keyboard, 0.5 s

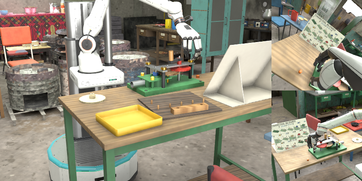R 317 333 1736, 2 100 0, 49 -1 -87, 45, tips 21 33 177, 34 99 178, 9 99 178, -14 57 94, -30 56 85. Base. Camera 440, 0 29 96, 100 1 0

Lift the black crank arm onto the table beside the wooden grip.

> a63 r60 s73 i1 l1 x1
